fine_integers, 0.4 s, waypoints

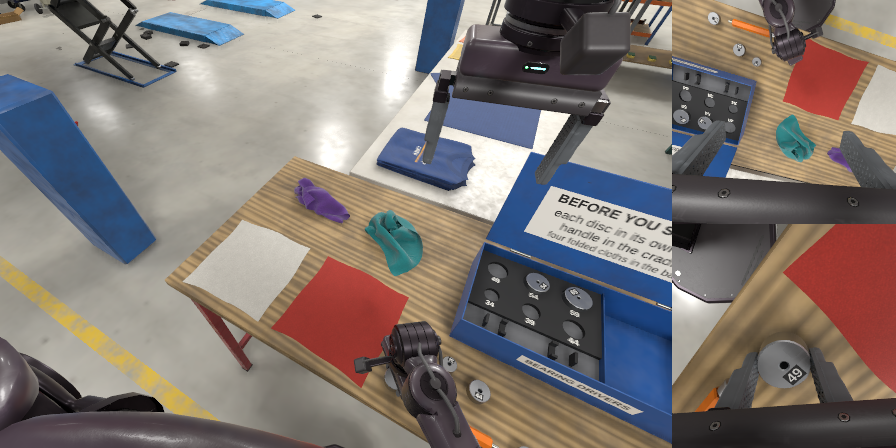R 351 -47 22, 0 0 -100, 84 55 0, 47. L 441 -53 550, 0 0 -100, 0 100 0, 110. Base. Head 17 49. Camera 129 22 759, 63 20 -75, 30 -96 0
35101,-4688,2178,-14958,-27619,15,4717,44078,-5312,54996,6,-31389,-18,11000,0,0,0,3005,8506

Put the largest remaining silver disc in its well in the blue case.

35327,-4903,6107,-14958,-27620,14,3732,44079,-5308,54996,7,-31400,-9,11000,0,0,0,2999,8504
